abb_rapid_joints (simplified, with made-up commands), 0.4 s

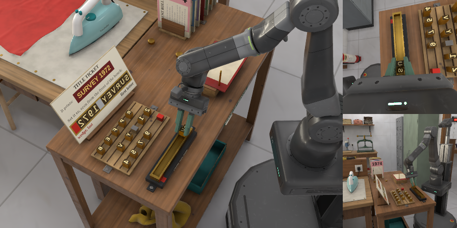R joints 9 27 97 39 55 91, 493 -4 65, 21 49 -85, 86 -51 -9, 20. Torso joints 361. Base. Camera 533 725 1124, -1 -60 -80, -100 2 -1
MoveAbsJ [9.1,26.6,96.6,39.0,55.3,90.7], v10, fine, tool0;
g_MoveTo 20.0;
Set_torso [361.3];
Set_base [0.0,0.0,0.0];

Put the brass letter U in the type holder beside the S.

MoveAbsJ [8.9,26.0,98.9,40.1,50.9,87.4], v30, fine, tool0;
g_MoveTo 12.2;
Set_base [0.1,0.1,0.0];
